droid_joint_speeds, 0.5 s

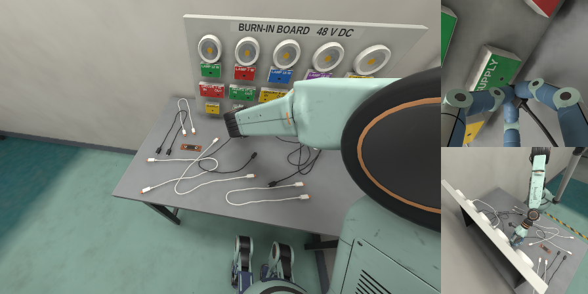R joints -31 15 109 81 -28 115, 580 224 868, 78 -1 -63, -63 0 -78, 6, tips 0 -9 142, 12 2 143, -13 3 144. Torso joints 87. Base. Head 10 54. Camera 74 223 1324, 58 10 -80, 17 -99 0

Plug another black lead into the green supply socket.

[0.00, 0.00, 0.00, 0.00, 0.00, 0.00, 1.00, 0.000, 0.000, 0.000, 0.000, 0.000, 0.000, 0.001, 0.000, -0.002, 0.000, 0.000, 0.000, 0.000, 0.00, 0.00]
